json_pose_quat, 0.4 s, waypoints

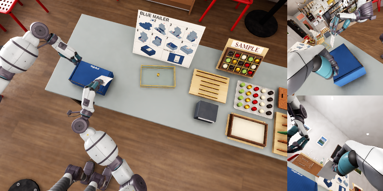R 652 -1 994, 89 -12 -44, 44 -2 90, 0, tips 21 48 152, 29 63 155, 6 66 153. L 758 210 941, -1 -9 -100, 8 99 -9, 0, tips 22 -50 153, 30 -64 155, 6 -63 153. Base. Camera 375 -328 1936, 29 6 -96, 29 -96 2
{"right": {"position": [0.652, -0.001, 0.994], "rotation": [0.404, 0.627, 0.572, 0.341], "gripper": 0.000, "thumb": [0.021, 0.048, 0.152], "index": [0.029, 0.063, 0.155], "middle": [0.006, 0.066, 0.153]}, "left": {"position": [0.758, 0.210, 0.941], "rotation": [0.005, -0.039, -0.998, 0.044], "gripper": 0.000, "thumb": [0.022, -0.050, 0.153], "index": [0.030, -0.064, 0.155], "middle": [0.006, -0.063, 0.153]}, "base": [0.000, 0.000, 0.000]}

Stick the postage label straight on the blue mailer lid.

{"right": {"position": [0.675, 0.080, 0.970], "rotation": [0.402, 0.626, 0.574, 0.342], "thumb": [0.023, 0.062, 0.147], "index": [0.029, 0.052, 0.150], "middle": [0.006, 0.062, 0.152]}, "left": {"rotation": [0.005, -0.038, -0.998, 0.045], "thumb": [0.022, -0.052, 0.152], "index": [0.030, -0.062, 0.154], "middle": [0.006, -0.063, 0.154]}}
